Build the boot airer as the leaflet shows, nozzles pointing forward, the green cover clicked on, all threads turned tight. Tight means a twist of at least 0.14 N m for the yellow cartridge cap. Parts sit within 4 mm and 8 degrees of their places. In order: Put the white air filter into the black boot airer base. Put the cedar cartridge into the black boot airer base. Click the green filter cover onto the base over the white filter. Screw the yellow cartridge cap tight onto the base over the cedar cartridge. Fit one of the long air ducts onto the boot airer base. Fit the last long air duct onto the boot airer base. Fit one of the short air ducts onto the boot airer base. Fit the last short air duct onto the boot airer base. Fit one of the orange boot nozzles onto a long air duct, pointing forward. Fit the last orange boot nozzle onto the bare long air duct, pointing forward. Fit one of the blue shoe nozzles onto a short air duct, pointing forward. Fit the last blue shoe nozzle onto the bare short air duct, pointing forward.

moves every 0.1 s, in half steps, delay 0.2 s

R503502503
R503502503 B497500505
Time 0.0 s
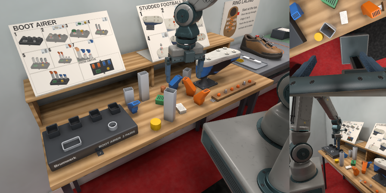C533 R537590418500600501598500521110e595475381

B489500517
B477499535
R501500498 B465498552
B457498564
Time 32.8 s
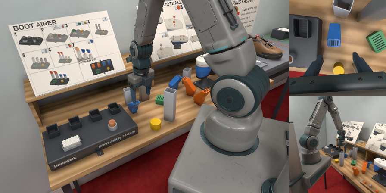C533 R499622441494600506569500572074e534488405

R583522583496458493500
R575536577497464495500
R564552563497470495500
R542560541499480496500
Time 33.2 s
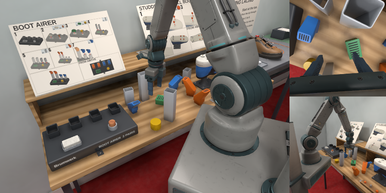C533 R514624456497600502549500587074e541491415

R521562522501490498500
R508544506
R504522501
R502506501
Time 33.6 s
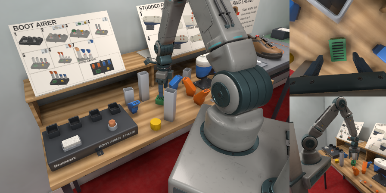C533 R523637465500600500534500594074e543501428

hold
hold
R502516501498500500500
R502530500
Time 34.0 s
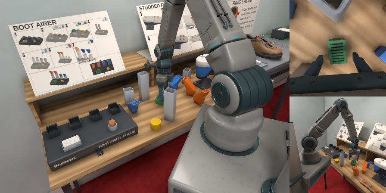C533 R523638465500600501535499594074e542502429

R500540502
R500538502
R502536501
R502532501
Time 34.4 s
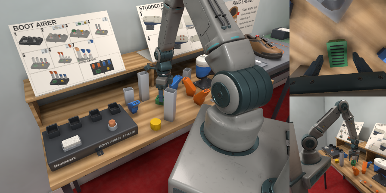C533 R522643465500600500535500594074e542505432

R502522501
hold
hold
hold
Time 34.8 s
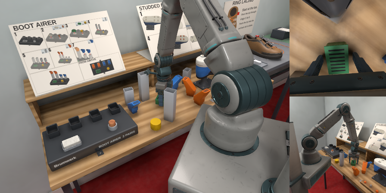C533 R522649465500600500535500594074e540509435

hold
R502502501500500500462
hold
hold
hold
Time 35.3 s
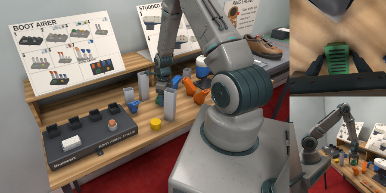C533 R522649465500600500535500594060e540509435

hold
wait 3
R502478501
R502450500
R497418495500498500500
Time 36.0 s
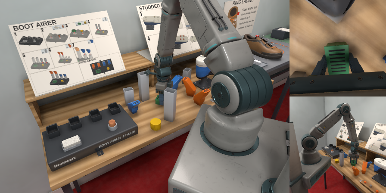C533 R522647465500600500535500594050e540508434

R489400488498496500500
R474396477498492500500
R461402466498488500500
R443422450500484500500
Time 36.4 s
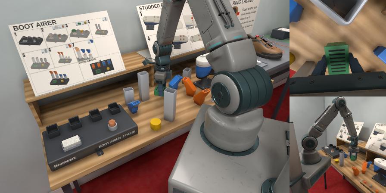C533 R519628462500600500532500595050e543495422

R430442438500480500500
R422466430498478500500
R417482427498476500500
R415496425500476500500
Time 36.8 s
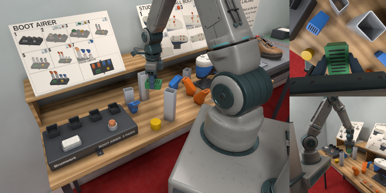C533 R506615450500600500519500598050e541487408

R413504424500474500500
R413510424498476500500
R415510425498476500500
R415508425500476500500
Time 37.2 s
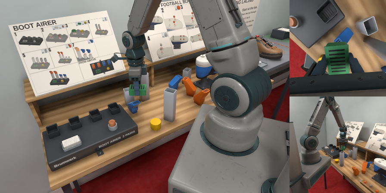C533 R487615435500600500502500600050e533487402

R413506424500474502500
R413508424500474502500
R413508426498476500500
R413508426498476500500
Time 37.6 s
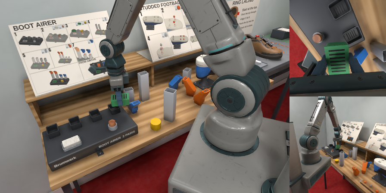C533 R469616419500600500485500599050e524489397

R414508423500476500500
R414508423500476502500
R415510425500476502500
R413512426499476502500
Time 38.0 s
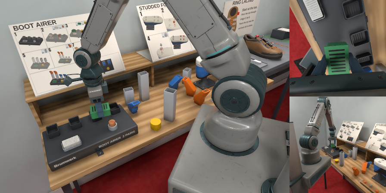C533 R451618404501600500468500595050e513494392

R415518427498476500500
R427524435500478500500
R443532448500482502500
R467538471500490502500
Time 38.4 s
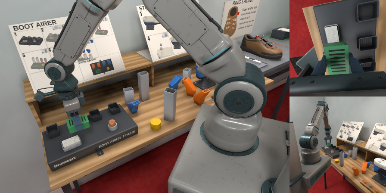C533 R433621389501600500453501588050e502502387

R488540491
R500526502
hold
R504500501
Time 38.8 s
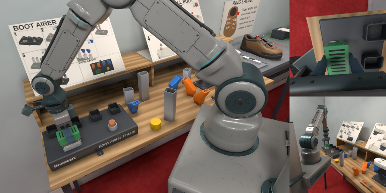C533 R428628385501600500449500586050e496507386

hold
hold
R504502501
R502506501
R502510501499500502500
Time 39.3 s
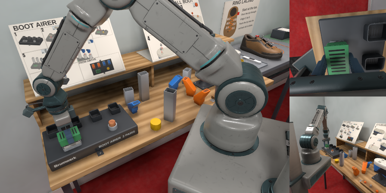C533 R428629385500600500449500586050e496507386

R502512500
R504512499
R502512500
R502512501
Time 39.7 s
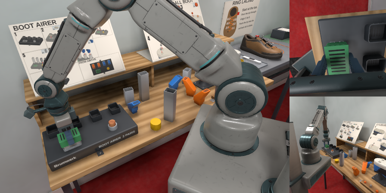C533 R428631385500600499449500586050e496508386

R502510501
R504510501
R504510501
R504512501
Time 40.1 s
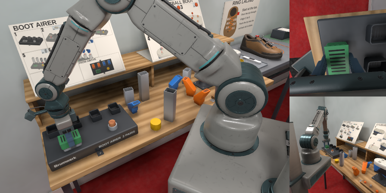C533 R428633385499600499449500586050e495509386

R502512501
R502512501
R502510501
R504510501
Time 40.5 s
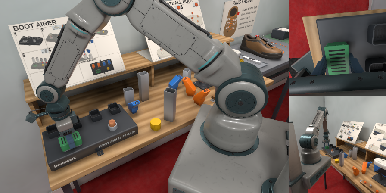C533 R428635385500600499449500586050e494510386

R502512501
R502512501
R502518501
R502522501
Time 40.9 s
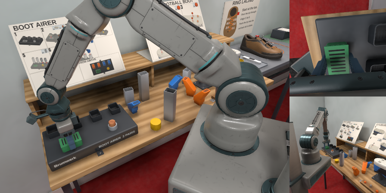C533 R428636385500600500449500586050e493512386

R502526501
R502500500
R502500501
hold
